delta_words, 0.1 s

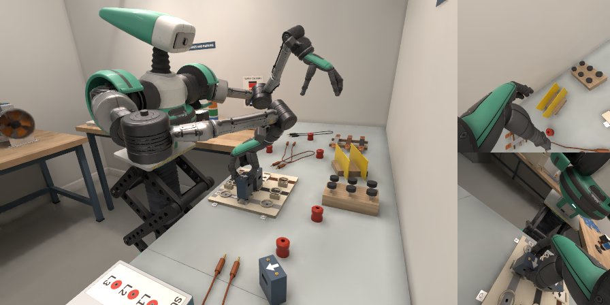R 25 333 648, -1 100 -1, -88 -1 48, 24, tips 15 28 124, 23 67 125, 6 67 125, -10 43 56, -22 42 51. L 316 129 882, 0 100 0, -87 0 49, 96, tips 15 12 123, 21 -106 124, 4 -106 125, -13 -107 122, -28 -104 102. Base. Camera 1216, -2 36 93, 100 6 0

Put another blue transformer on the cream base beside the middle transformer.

R down 2 away 1 tipaway 0 close 15t504532487i498481494m499485494r500499500l501499501 L right 0
